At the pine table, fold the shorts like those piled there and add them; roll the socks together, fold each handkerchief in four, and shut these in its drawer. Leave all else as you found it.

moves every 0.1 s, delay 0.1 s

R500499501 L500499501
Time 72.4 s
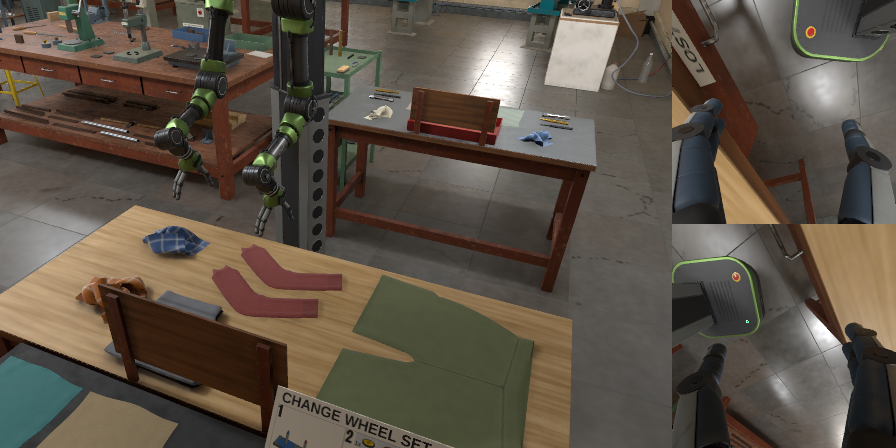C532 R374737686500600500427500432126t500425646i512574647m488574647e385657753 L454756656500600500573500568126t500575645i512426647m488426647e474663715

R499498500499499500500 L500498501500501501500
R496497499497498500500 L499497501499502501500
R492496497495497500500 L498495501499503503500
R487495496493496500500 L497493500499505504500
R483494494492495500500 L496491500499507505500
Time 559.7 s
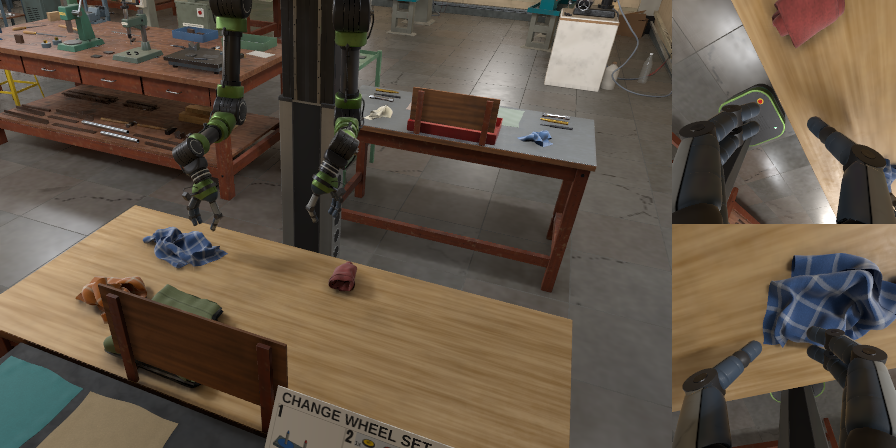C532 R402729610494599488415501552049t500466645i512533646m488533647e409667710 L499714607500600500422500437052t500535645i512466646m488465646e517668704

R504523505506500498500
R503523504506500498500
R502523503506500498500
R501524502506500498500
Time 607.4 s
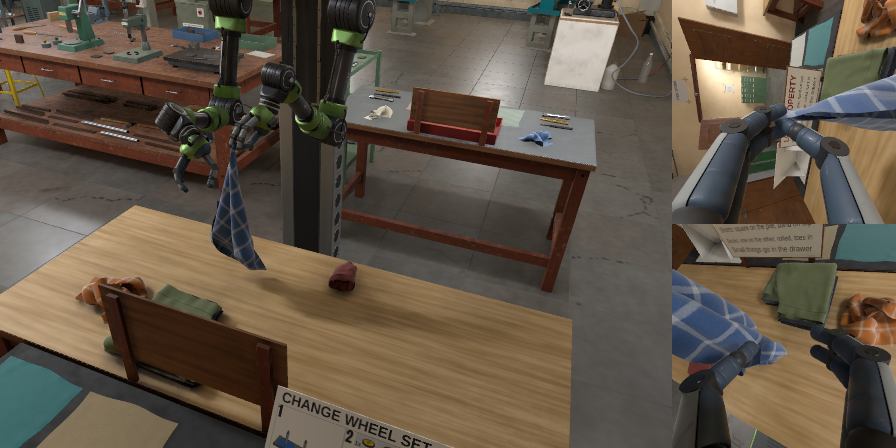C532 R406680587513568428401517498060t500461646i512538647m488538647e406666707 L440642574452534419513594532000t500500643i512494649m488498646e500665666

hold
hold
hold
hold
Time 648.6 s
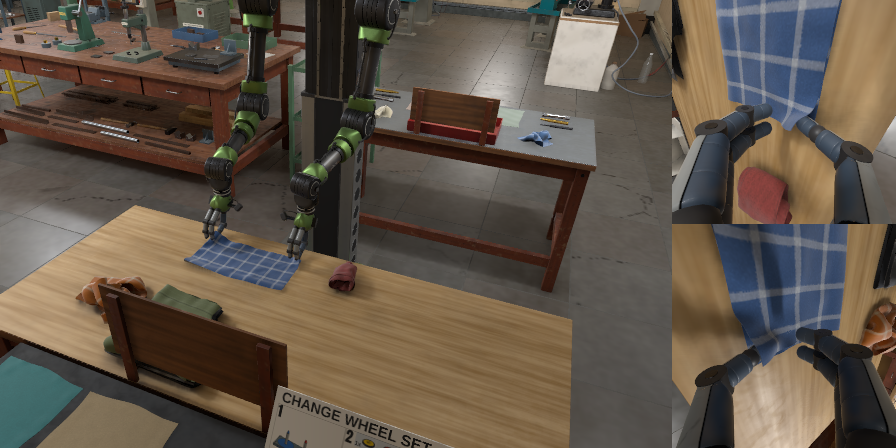C532 R403749626479582447470443423027t500478645i512521647m488521647e430666722 L477749600479582447530557577026t500522645i512479646m488479647e527667687

R499498517 L513498513
R498498519 L514498513
R497497519 L514497512
R496496519 L515496512
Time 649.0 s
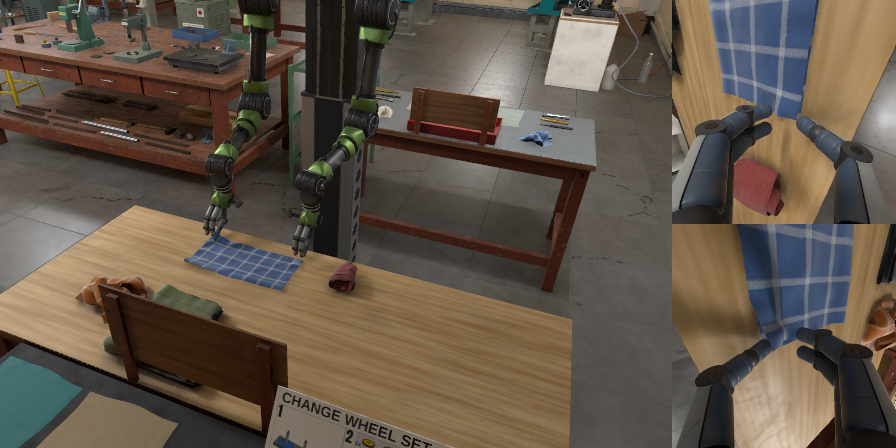C532 R403748632479582447470443423027t500478645i512521647m488521647e431668729 L482748604479582447530557577026t500522645i512479646m488479647e530668692

R496494518 L515494511
R496491516 L514491509
R496488513 L512488507
R496484508 L508484503
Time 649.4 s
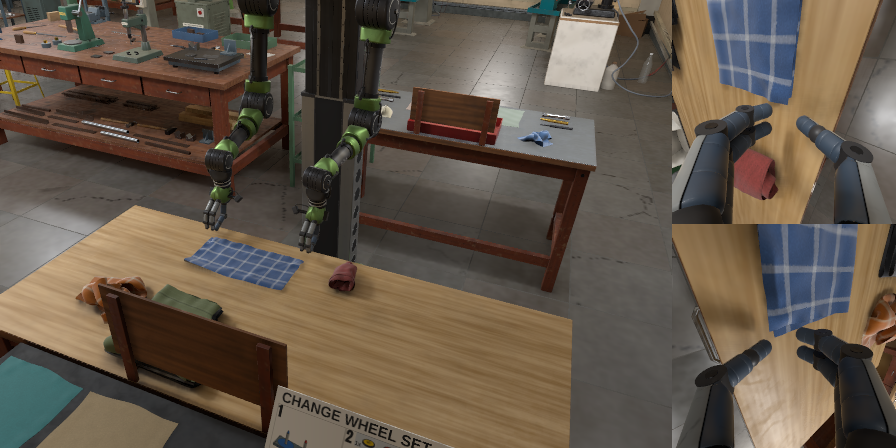C532 R401746638479582447470443423027t500478645i512521647m488521647e432669734 L487746607479582447530557576026t500522645i512479646m488479647e534669697

R497482505 L505482501
R498481503 L503481500
R499481502 L502481500
R499481501 L502481500
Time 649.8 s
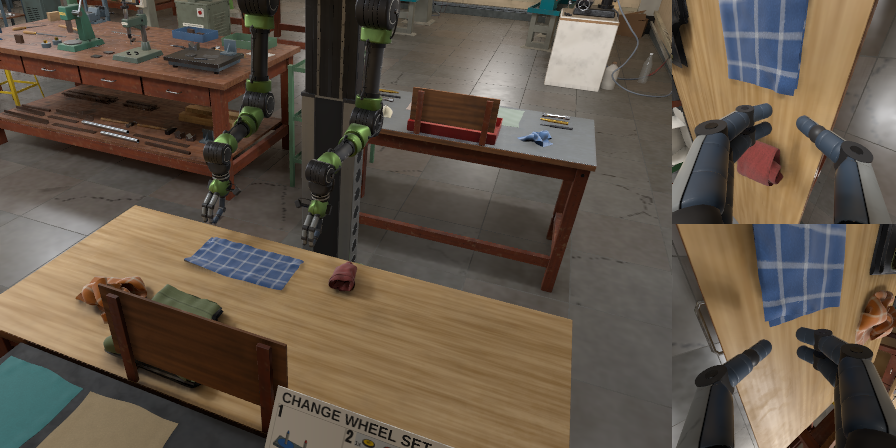C532 R400740639479582447470443423027t500478645i512521647m488521647e432669736 L488740608479582447530557577026t500522645i512479646m488479647e535669699

R500481501 L501481500
R500483501 L501482501
R500485500 L501485501
R500488500 L501489501
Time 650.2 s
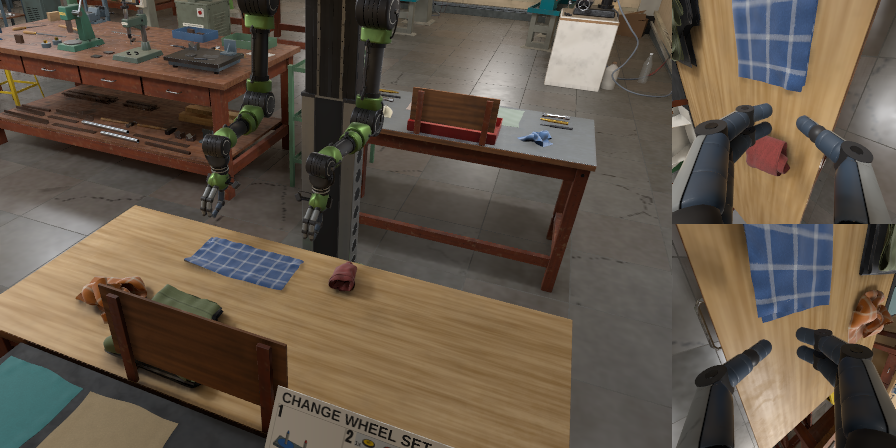C532 R400734639479582447470443423027t500478645i512521647m488521647e433669737 L489734608479582447530557577026t500522645i512479646m488479647e535669700

R500491500 L500492500
L500495501
hold
R500499501
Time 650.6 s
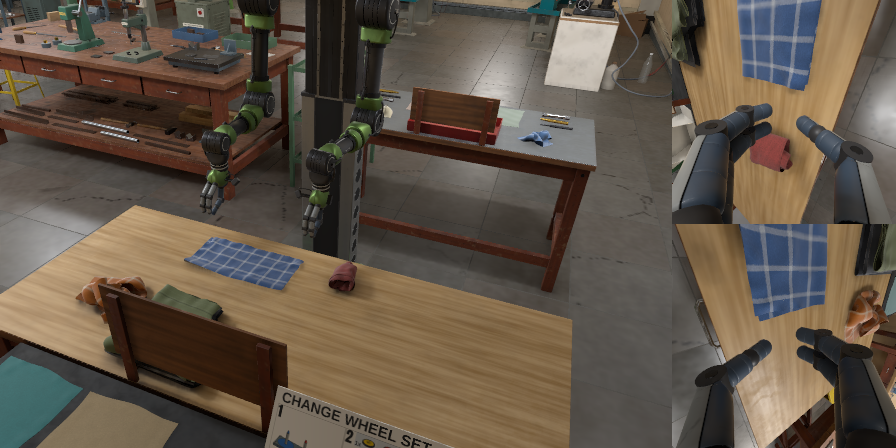C532 R400732639479582447470443423027t500478645i512521647m488521647e433669737 L489731607479582447530557577026t500522645i512479646m488479647e535669700

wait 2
R500499500500502499500t500508500i500492500m500494500 L501499500500501500500t500508500i500491500m500491500
R500498500501504498500t500510500i500490500 L502498501500501501500t500509500m500490500
R501497499501507497500t500505500i500495500m500494500 L502497501499502502500i500492500
R501496499501509497500t500505500i500495500m500494500 L503496502499502502500
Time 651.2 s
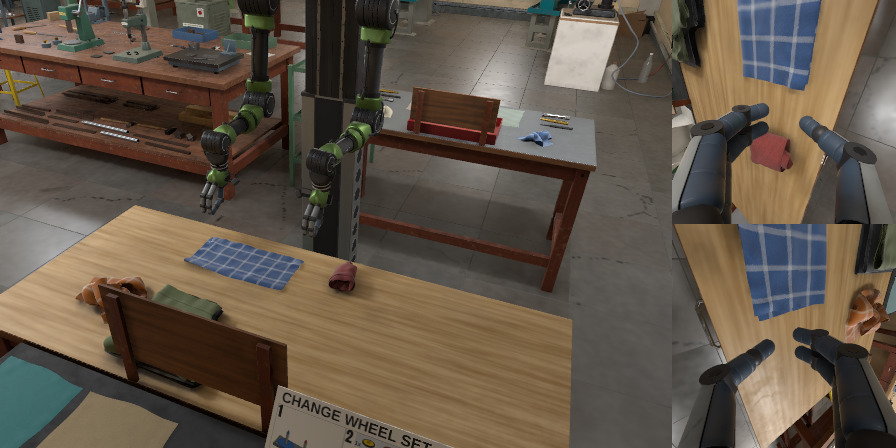C532 R400731639479583448467444424014t500485646i512515647m488517647e432669736 L489731607478582447530557576040t500529645i512472646m488472647e535669700

R501496499502512496500t500503499i500498499m500497499 L504494502498502503500
R501495498502514495500t500509496i500493497m500493497 L505493502498503504500
R501494497502517493500t500503499i500498499m500497499 L506493502497504505500
R502493497502519492500t500506497i500495498m500494498 L506492503497504505500
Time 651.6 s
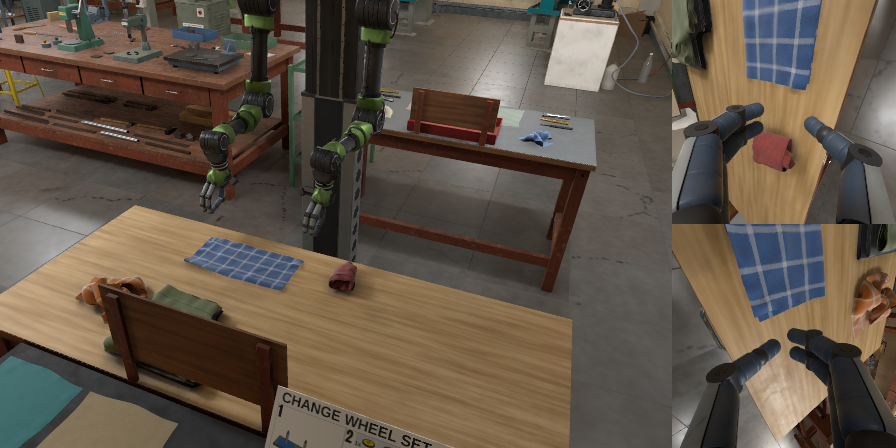C532 R400730638476585453454447429003t500491643i512510645m488511645e431669733 L490729608473580446530560574044t500531645i512470646m488470647e537669703

R501493497503521492500t500509496i500493497m500492497 L507492503497504506500
R501492497503521492500t500496502i500502501m500501501 L506491503497504506500
R501493496503521492500t500497502i500502501m500502501 L507491503497505506500
R501493496503521492500t500493504i500505503m500505503 L507491503496505506500
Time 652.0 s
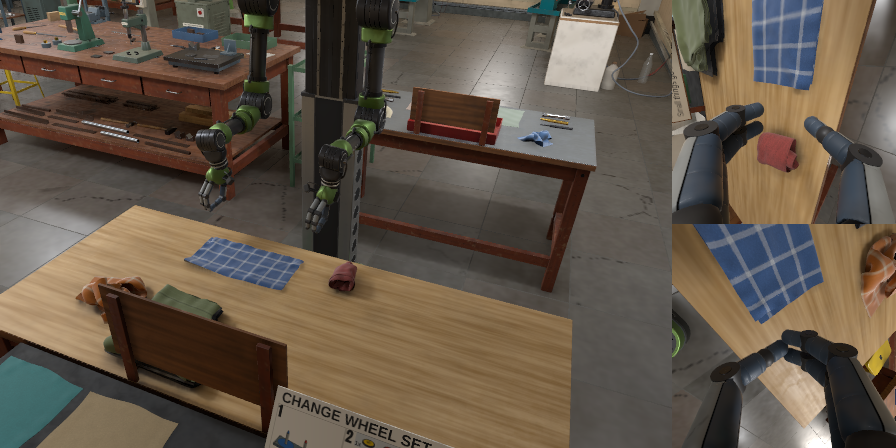C532 R400728637474589462433455441000t500493643i512508644m488507645e430668729 L492727608465576445529564571045t500531645i512470646m488470647e539669707

R501492496503521492500t500496502 L507491502496505506500
R501492497503522491500m500502501 L507492503497504506500
R501492497502522491500 L507491503497504506500
R501493497502522492500 L506491503497504506500
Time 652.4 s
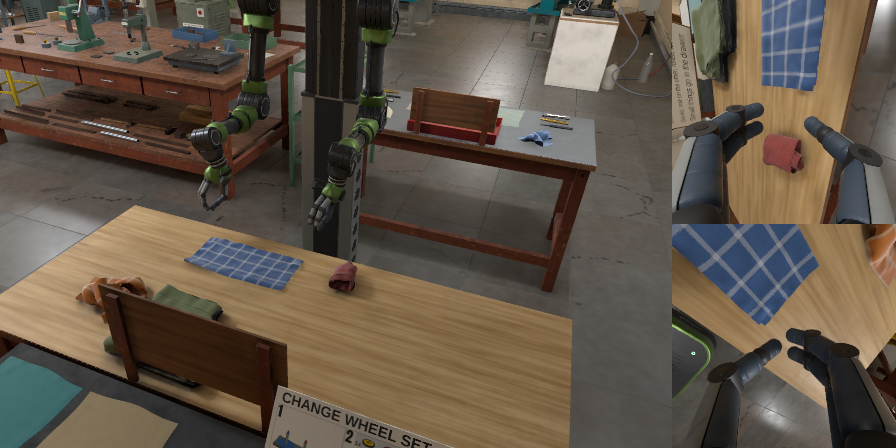C532 R401725635474593472415464460005t500488646i512511647m488511647e428667725 L494724609457571445528569566045t500531645i512470646m488470647e540669711

R501493497503521492500 L506491503497505506500
R501493496503521492500 L507491502496505506500
R501493496503521492500 L507491502496505506500
R501493497503521492500 L507492503497504506500
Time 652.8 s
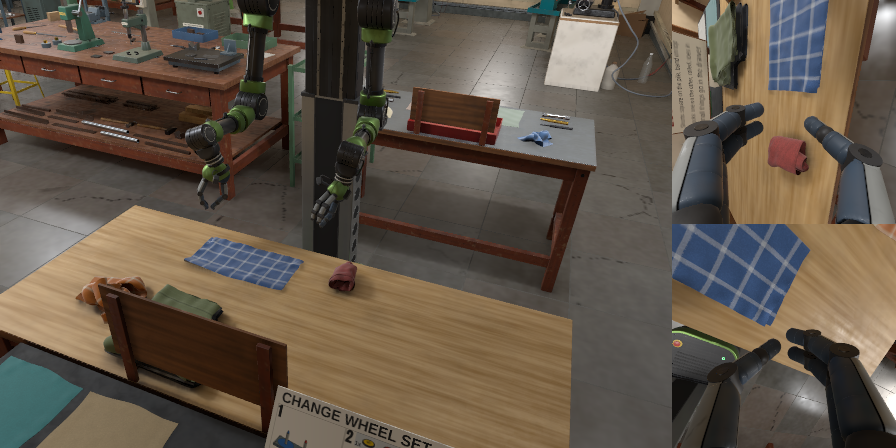C532 R401723634477596482405474483006t500488646i512511647m488511647e427666722 L496720609448565445527574562045t500531645i512470646m488470647e540669714

R500492497502521492500 L507492503497504506500
R500492497502522491500 L507491503497504506500
R500493497502522491500 L507491502496505506500
R501493497503521492500 L506491503496505506500
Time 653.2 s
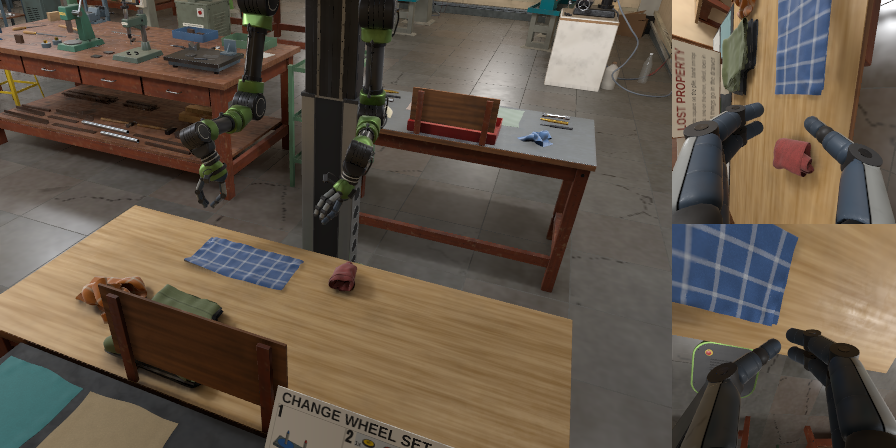C532 R401721633484598490402484508006t500488646i512511647m488511647e425665720 L498718610441559445525578558045t500531645i512470646m488470647e540669716

R501493497503521492500 L506492503497505506500
R500493497503521492500 L506492503497504506500
R500494497502519493500 L506493502497504505500
R500494498502517494500 L505493502497503504500
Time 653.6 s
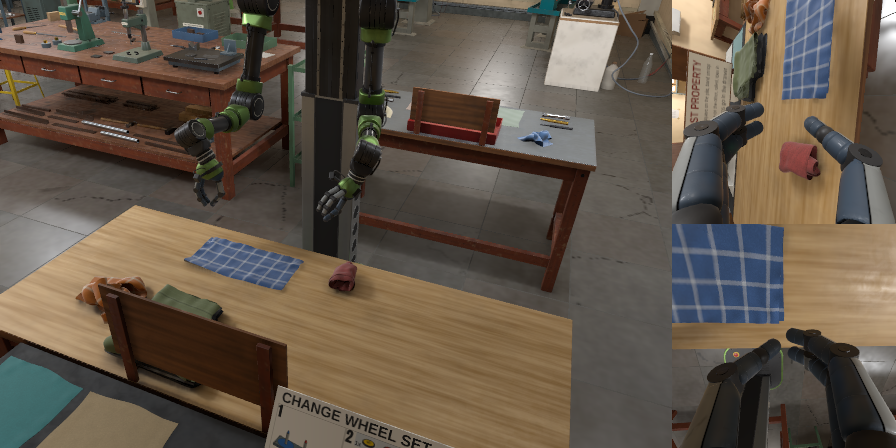C532 R401719632492600497406493532006t500488646i512511647m488511647e423665718 L500715611434553447522581554045t500531645i512470646m488470647e539669718

R501495499501514495500 L505494502498503504500
R500495499501512495500 L504495502499503503500
R500497499501509496500 L503496502499502503500
R500498499501507497500 L502497501
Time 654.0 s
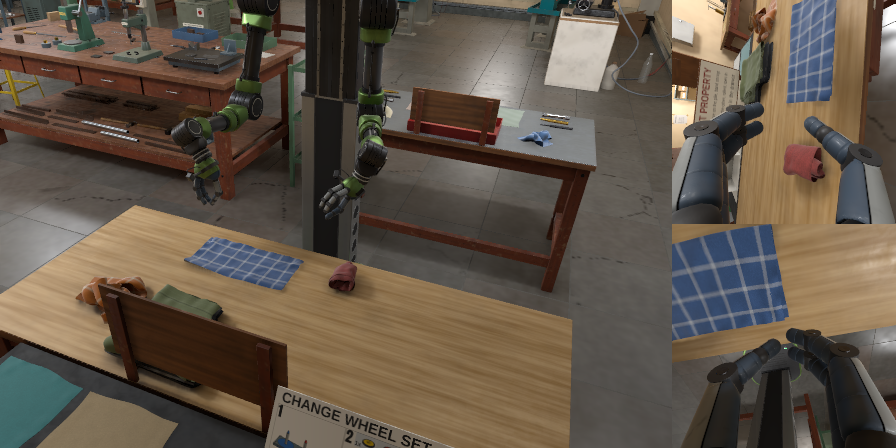C532 R402717631498600500412498548006t500488646i512511647m488511647e423664718 L502713611430549448520584551045t500531645i512470646m488470647e538669718

L501498501499501501500
L501499501
R500499501500501500500
hold
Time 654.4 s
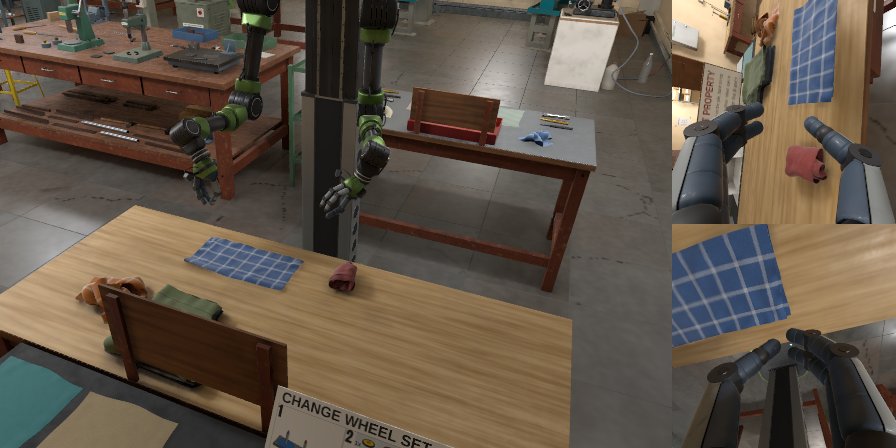C532 R402717631500600501414500552006t500488646i512511647m488511647e423664718 L502712611428547449520584550045t500531645i512470646m488470647e538669718

hold
hold
R501499501 B502499500
B508495500
B517489500
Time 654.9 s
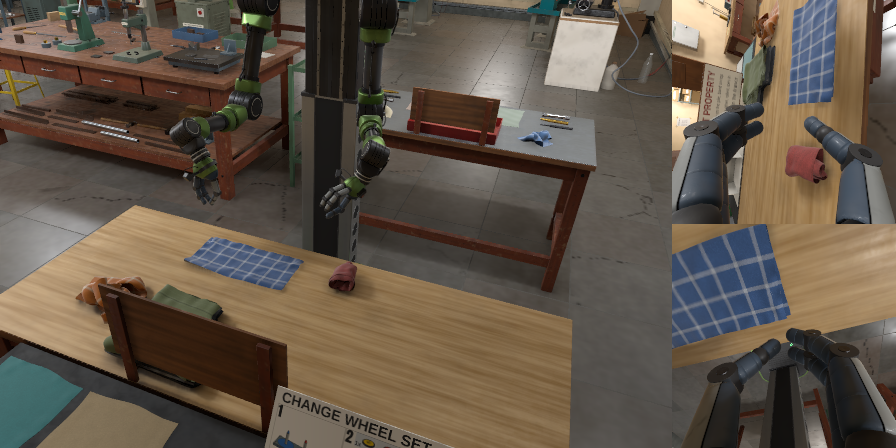C532 R401717630500600501415499552006t500488646i512511647m488511647e421664717 L502712611428547449520584550045t500531645i512470646m488470647e537669717

B526484500
B533479500
B540475500
B546471500
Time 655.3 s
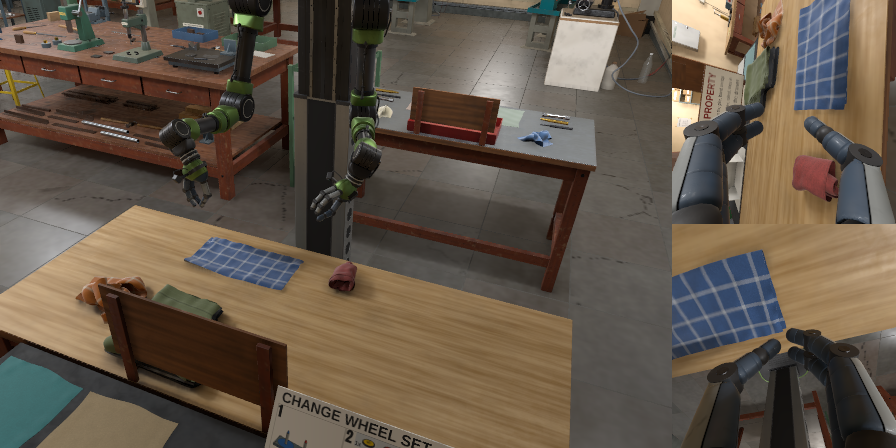C532 R390717622500600500415499552006t500488646i512511647m488511647e408664707 L490712603428547449520584550045t500531645i512470646m488470647e524669707

B551468500
B554466500
B555465500
B556465500
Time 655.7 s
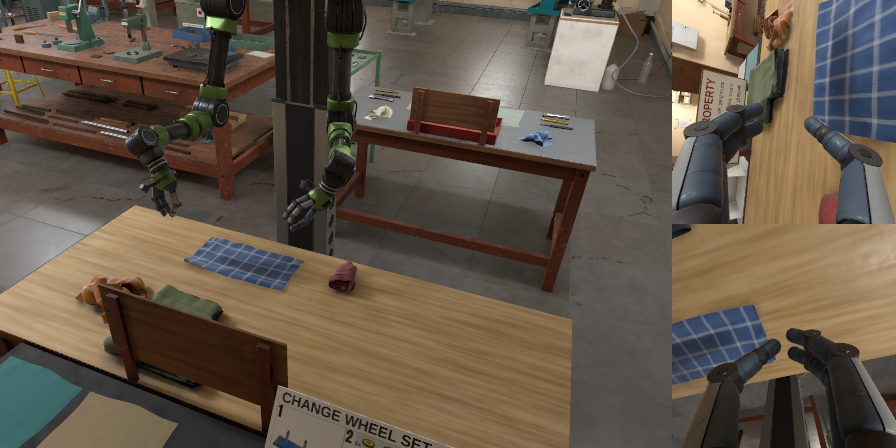C532 R368717605500600501415499552006t500488646i512511647m488511647e386664691 L468712586428547449520584550045t500531645i512470646m488470647e501669690

B555466500
B552467500
B548470500
B544473500
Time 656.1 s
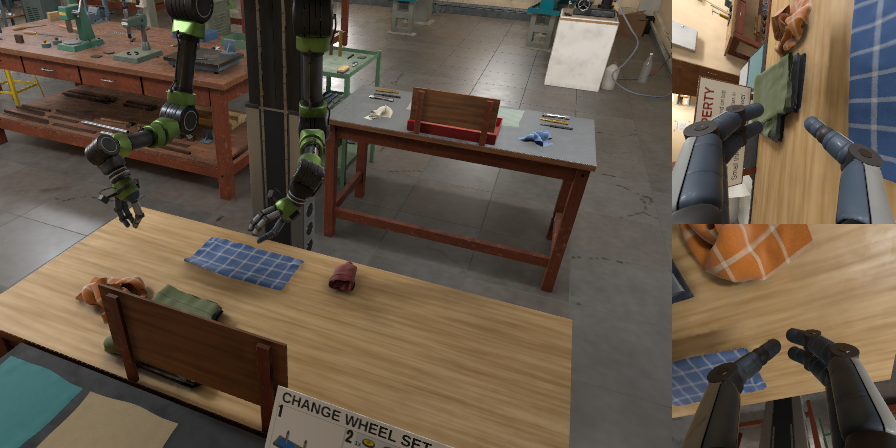C532 R345717588500600501415500552006t500488646i512511647m488511647e364664675 L445713569428547449520584550045t500531645i512470646m488470647e480669674

B538477500
B530481500
B521486500
B513492500
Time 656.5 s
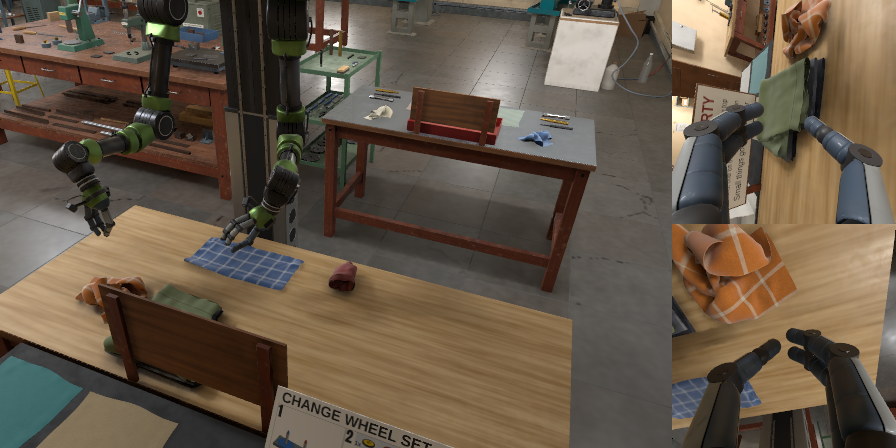C532 R330717577500600501415500552006t500488646i512511647m488511647e351665665 L431713558429548449520584550045t500531645i512470646m488470647e467669665

hold
hold
hold
hold
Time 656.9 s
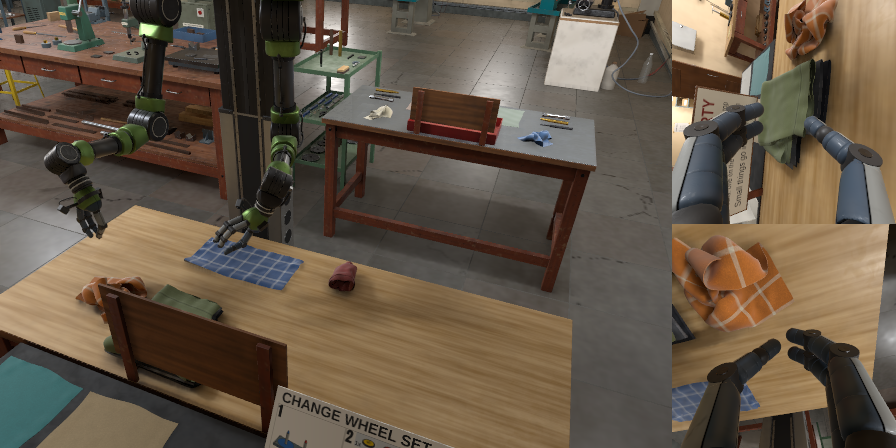C532 R329717577500600501415500552006t500488646i512511647m488511647e350665664 L429712557428547449520584550045t500531645i512470646m488470647e466669664

hold
hold
hold
hold
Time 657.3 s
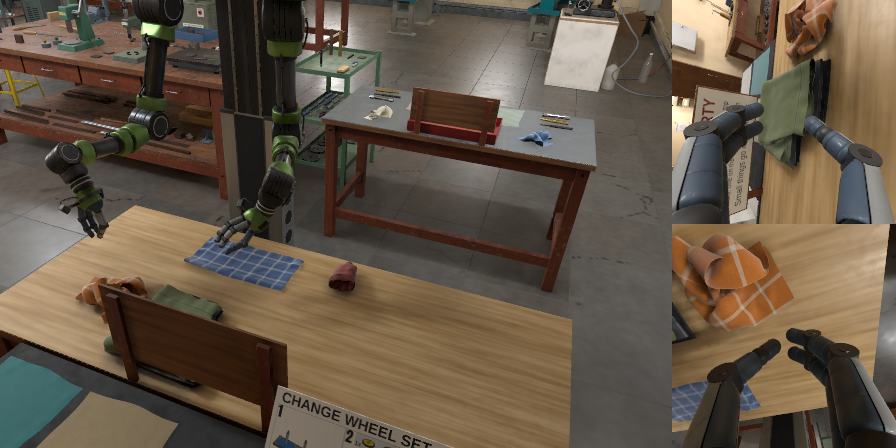C532 R329717576500600501415500552006t500488646i512511647m488511647e350664664 L429712557428547449520584550045t500531645i512470646m488470647e466669663

hold
hold
hold
hold
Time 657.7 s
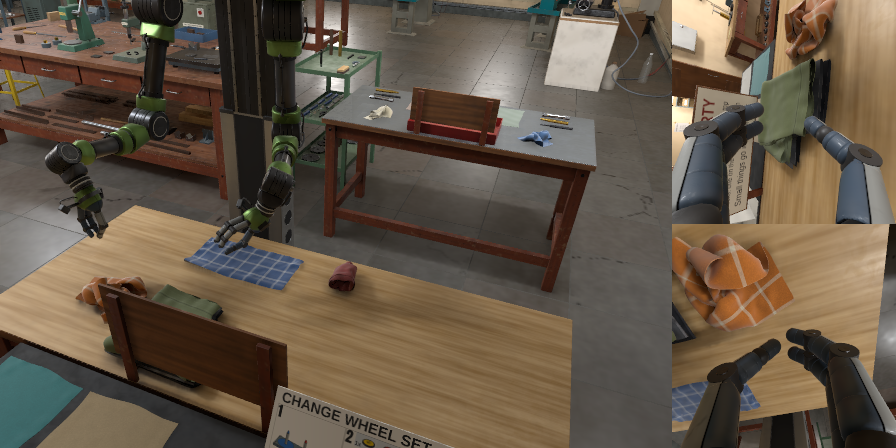C532 R329717576500600501415500552006t500488646i512511647m488511647e350664664 L429712557428547449520584550045t500531645i512470646m488470647e466669663

hold
R500503500
R501506498499500499500
R502512496499500498500
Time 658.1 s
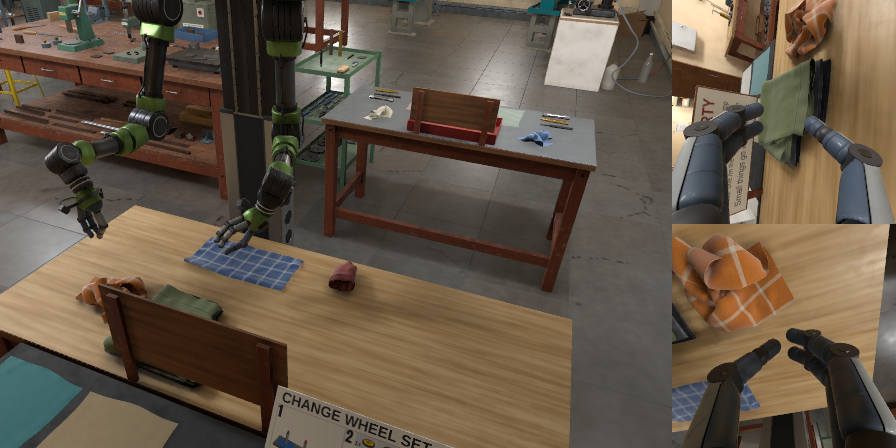C532 R329718576500600501415500552006t500488646i512511647m488511647e350664664 L429712557428547449520584550045t500531645i512470646m488470647e466669663

R502517493498500498500
R502522491498500497500
R503525489498500497500
R503527489497500496500
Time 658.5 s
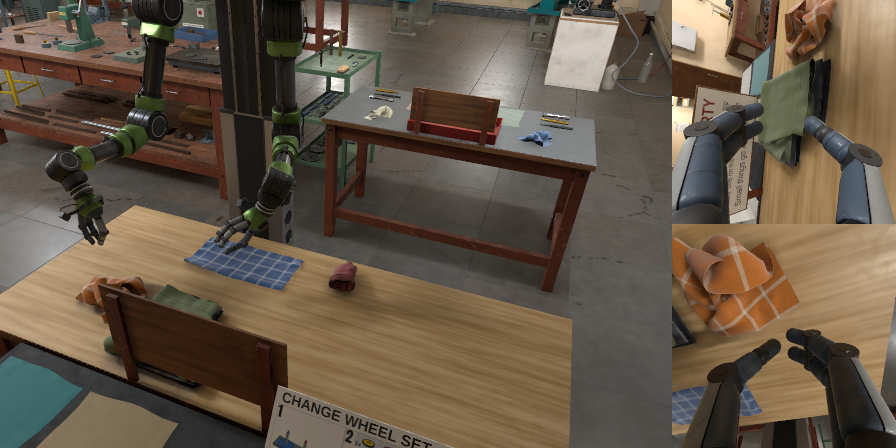C532 R330724573503600499415503552006t500488646i512511647m488511647e349663661 L429712557428547449520584550045t500531645i512470646m488470647e466669663

R503527490497500496500
R503527490497500497500
R503527490497500497500
R503527489498500497500
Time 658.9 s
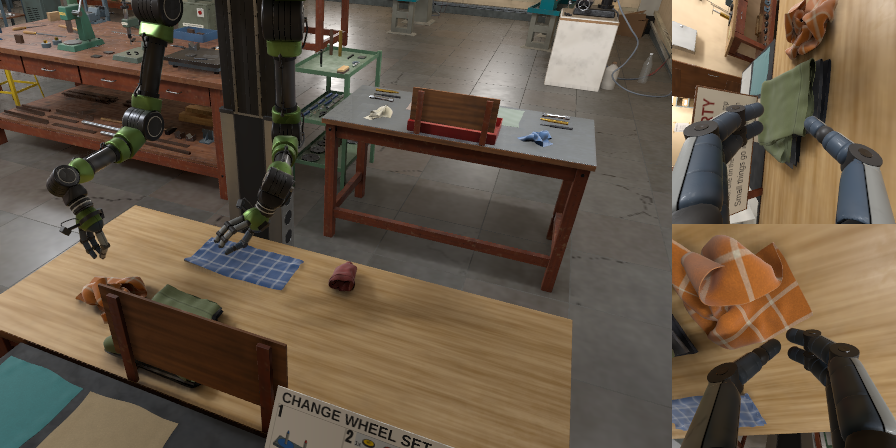C532 R331734569507600496415508552006t500488646i512511647m488511647e347661657 L429712557428547449520584550045t500531645i512470646m488470647e466669663

R503527489498500497500
R503527488
R503527489
R502525492
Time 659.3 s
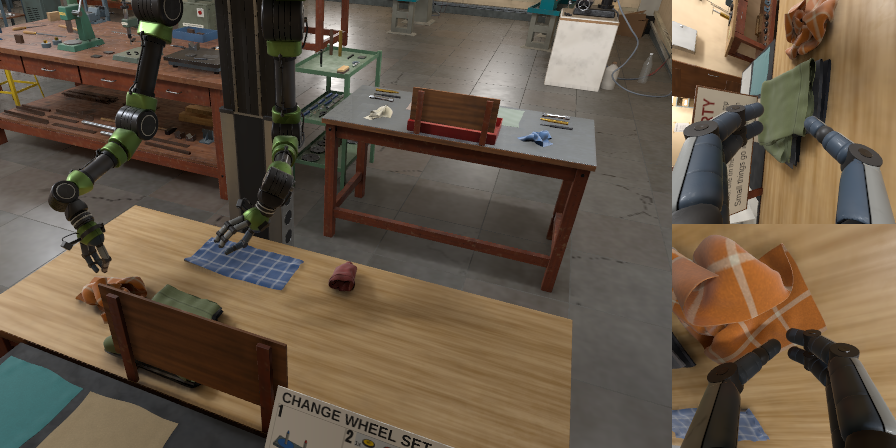C532 R332744565510599494415512552006t500488646i512511647m488511647e344657649 L429712557428547449520584550045t500531645i512470646m488470647e466669663

R501523496
R501518499
R501513500
hold
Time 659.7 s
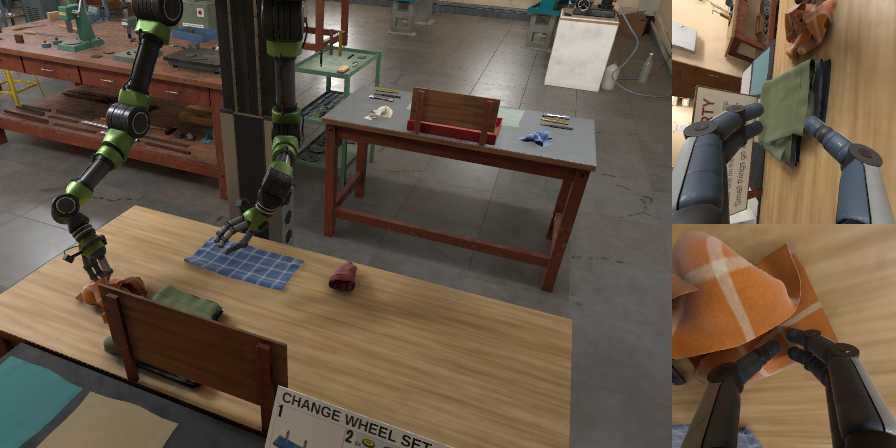C532 R332752563510599494415512552006t500488646i512511647m488511647e341652642 L429712557428547449520584550045t500531645i512470646m488470647e466669663

hold
hold
R500499501
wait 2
R498499503
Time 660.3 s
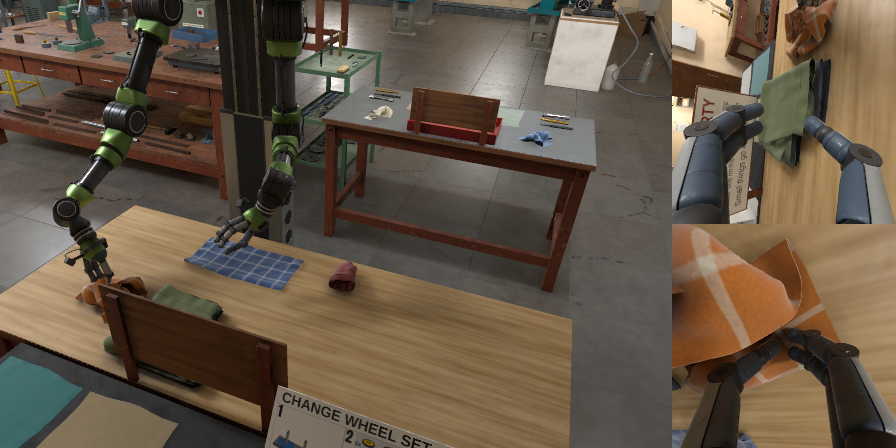C532 R332753563510599494415512552006t500488646i512511647m488511647e341652641 L429712557428547449520584550045t500531645i512470646m488470647e466669663

R496499505
R494499509
R492499512
R489499515
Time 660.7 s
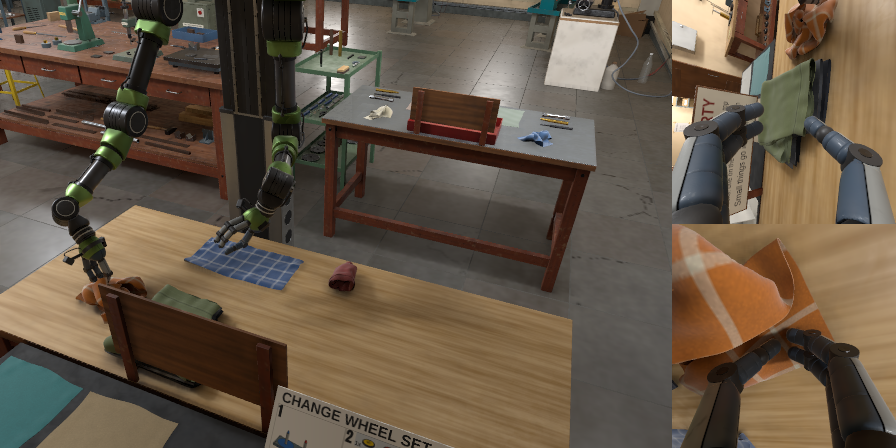C532 R330753565510599494415512552006t500488646i512511647m488511647e340653644 L429712557428547449520584550045t500531645i512470646m488470647e466669663

R486499517
R483499520
R482500522
R481499523
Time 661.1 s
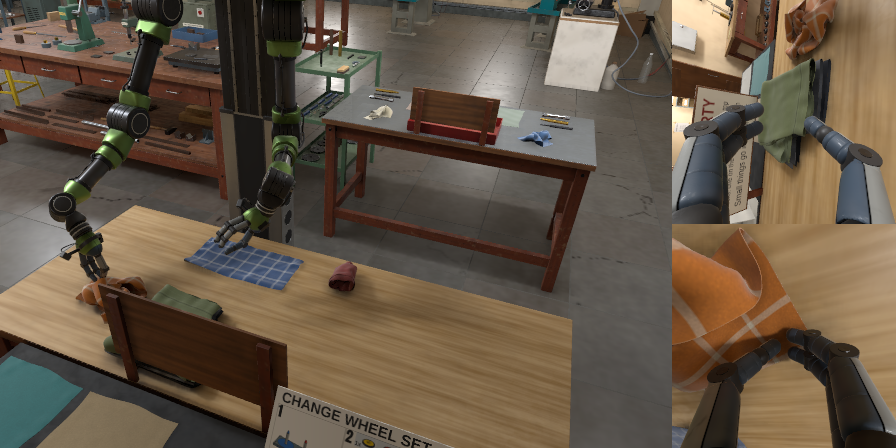C532 R325753571510599494415512552006t500488646i512511647m488511647e340657650 L429712557428547449520584550045t500531645i512470646m488470647e466669663

R481499523
R480499524
R480500524
R480500523
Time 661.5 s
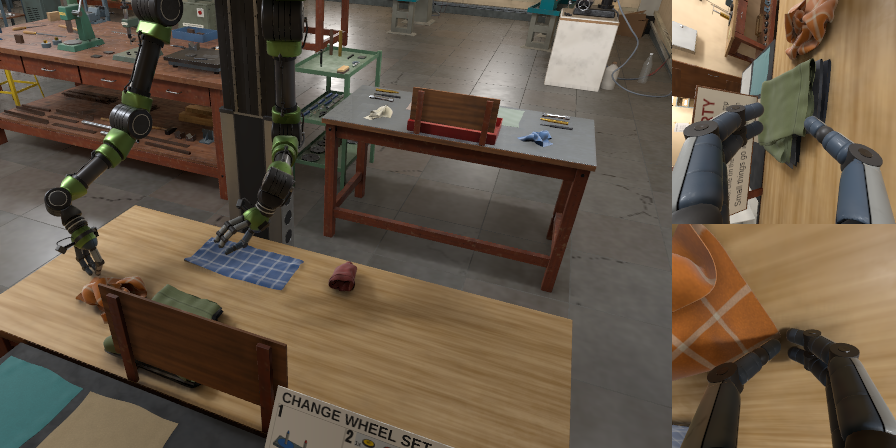C532 R318753579510599494415512552006t500488646i512511647m488511647e339659656 L429712557428547449520584550045t500531645i512470646m488470647e466669663

R481499523
R480499523
R480499524
R480500524
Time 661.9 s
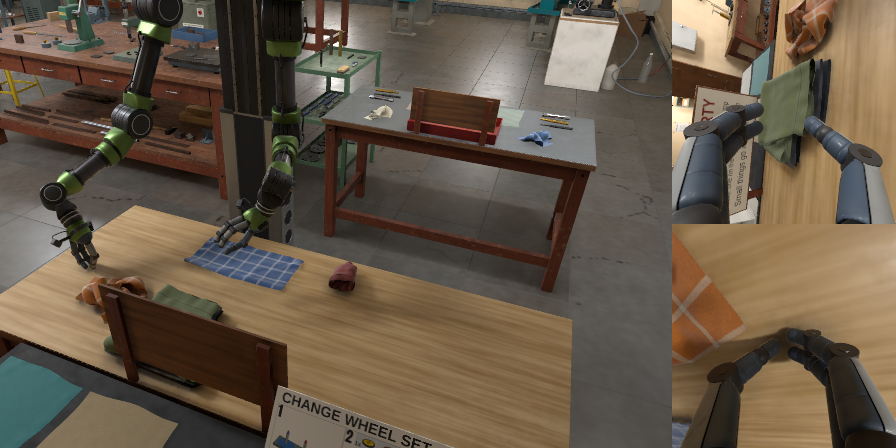C532 R311753587511599494415512552006t500488646i512511647m488511647e338661660 L429712557428547449520584550045t500531645i512470646m488470647e466669663

R481499523
R481499523
R480499523
R480500524
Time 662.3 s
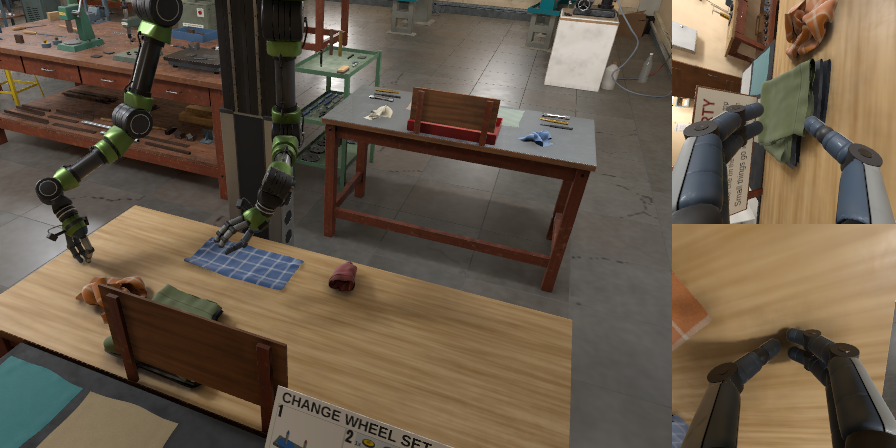C532 R304753595511599494415512552006t500488646i512511647m488511647e337662664 L429712557428547449520584550045t500531645i512470646m488470647e466669663

R480500523
R481499523
R481499523
R482499522
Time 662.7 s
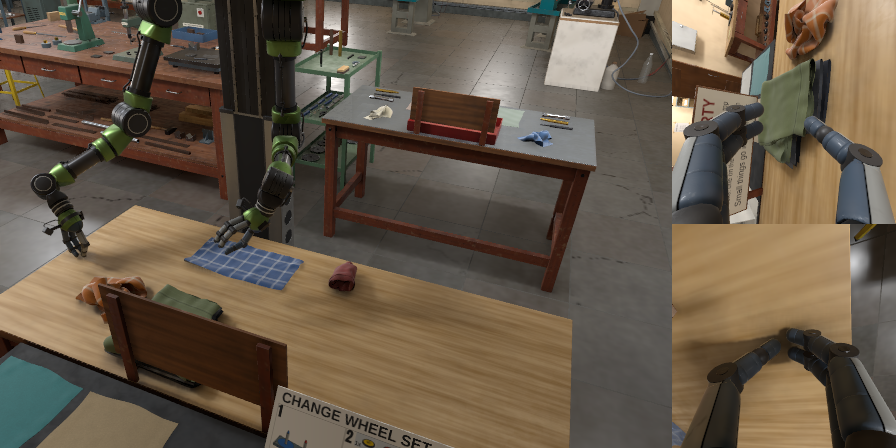C532 R297753603511599494415512552006t500488646i512511647m488511647e335662667 L429712557428547449520584550045t500531645i512470646m488470647e466669663

R484499520
R486499517
R488499514
R491499510
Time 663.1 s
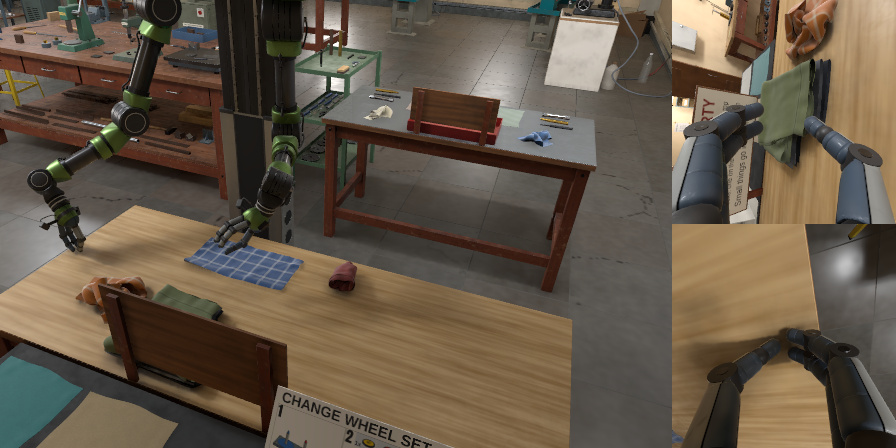C532 R292753609510599494415512552006t500488646i512511647m488511647e333662669 L429712557428547449520584550045t500531645i512470646m488470647e466669663

R494499508
hold
hold
hold
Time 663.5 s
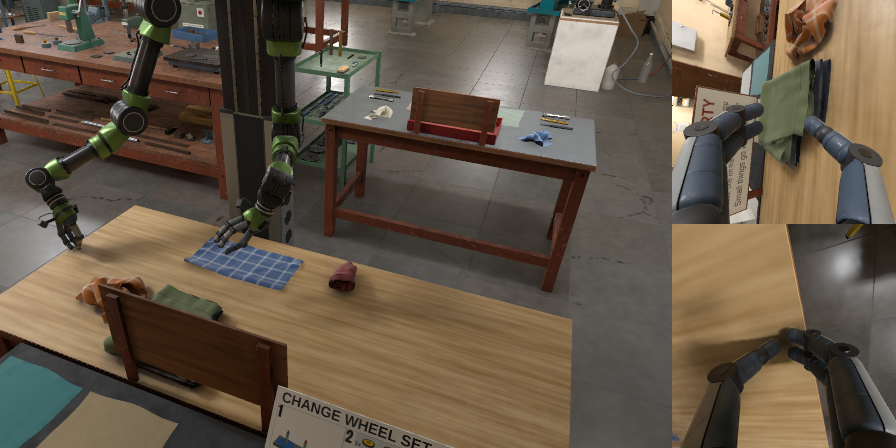C532 R290753611510599494415512552006t500488646i512511647m488511647e332662669 L429712557428547449520584550045t500531645i512470646m488470647e466669663

hold
hold
hold
R500500500
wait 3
R503495499
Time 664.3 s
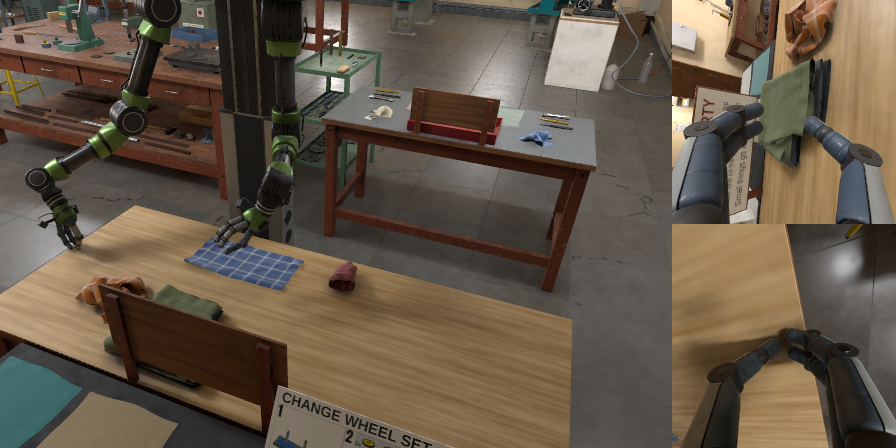C532 R290753611510599494415512552006t500488646i512511647m488511647e332661669 L429712557428547449520584550045t500531645i512470646m488470647e466669663

R506490498
R511484495
R515481491
R521483483
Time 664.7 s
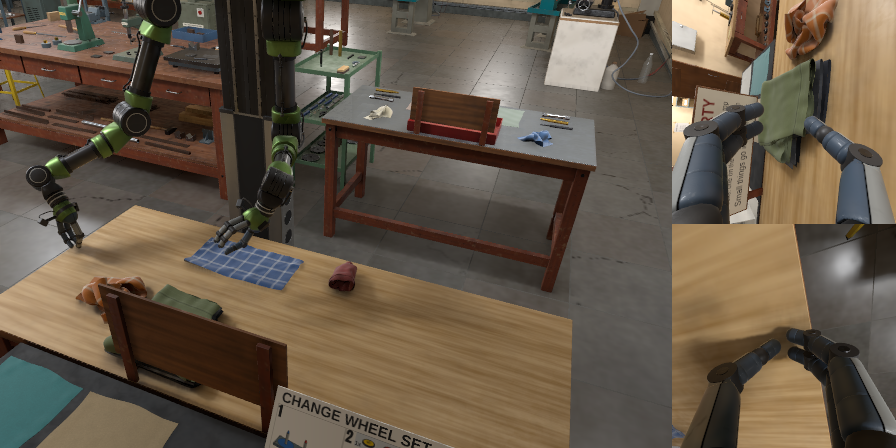C532 R293749609510599494415512552006t500488646i512511647m488511647e336663671 L429712557428547449520584550045t500531645i512470646m488470647e466669663

R526489475
R530493470
R532496467
R533497467
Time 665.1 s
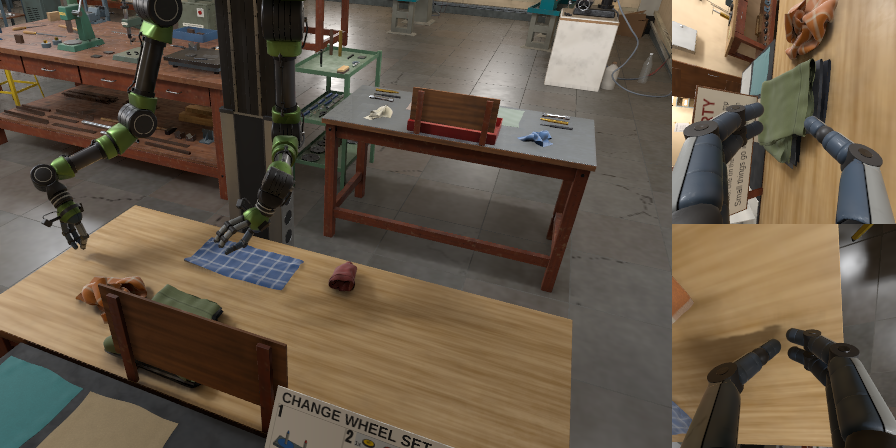C532 R302746599510599494415512552006t500488646i512511647m488511647e340664669 L429712557428547449520584550045t500531645i512470646m488470647e466669663

R532497466
R532497467
R532498467
R532498466
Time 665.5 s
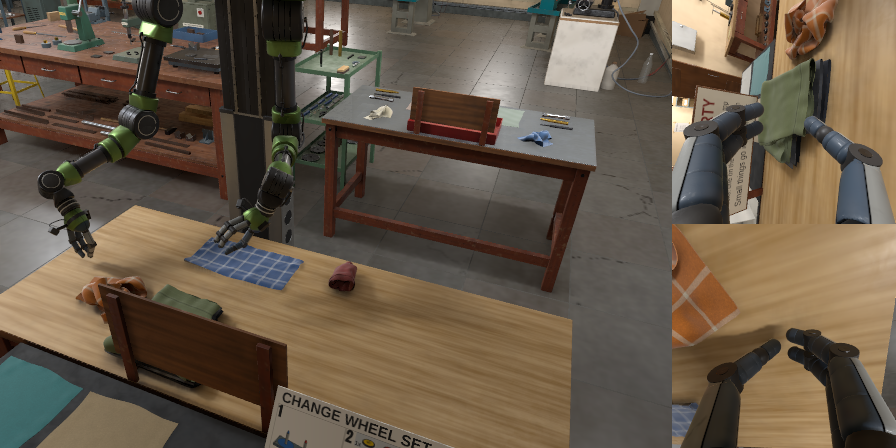C532 R313745587510599494415512552006t500488646i512511647m488511647e342663664 L429712557428547449520584550045t500531645i512470646m488470647e466669663

R531498465
R531499466
R531499466
R530503467
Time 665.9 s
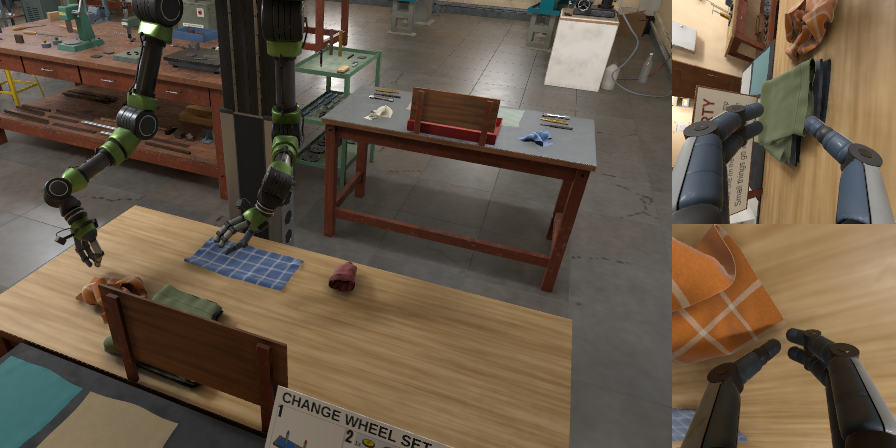C532 R324745575510599494415512552006t500488646i512511647m488511647e343661657 L429712557428547449520584550045t500531645i512470646m488470647e466669663

R527507468
R521514474
R515518480
R508518489
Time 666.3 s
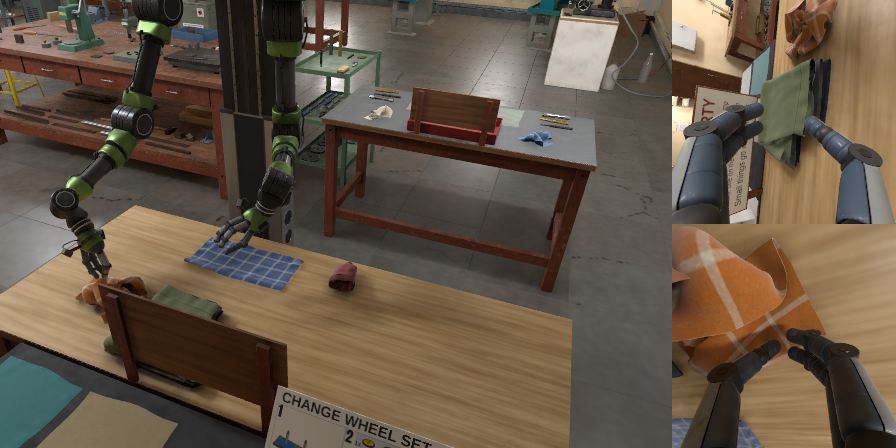C532 R331750564510599494415512552006t500488646i512511647m488511647e342655646 L429712557428547449520584550045t500531645i512470646m488470647e466669663

R504515496
R501509501
hold
hold
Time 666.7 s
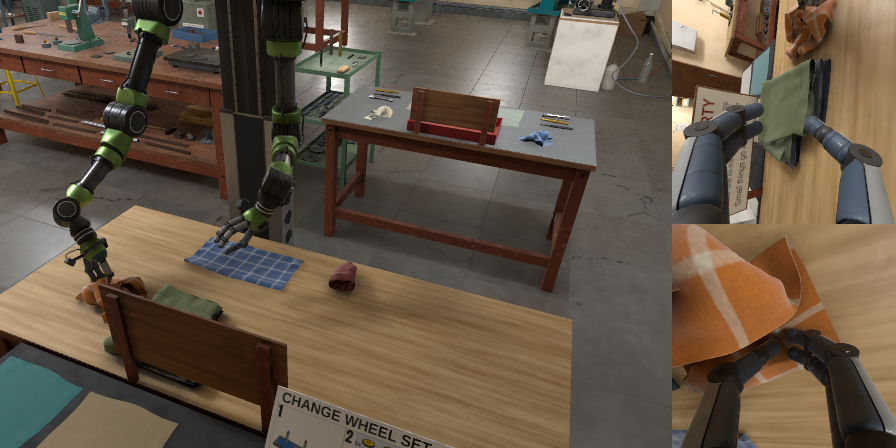C532 R332753563510599494415512552005t500488646i512510646m488510646e341652641 L429712557428547449520584550045t500531645i512470646m488470647e466669663

hold
hold
R497500505
R494500509m500502501
R490500514i500502501
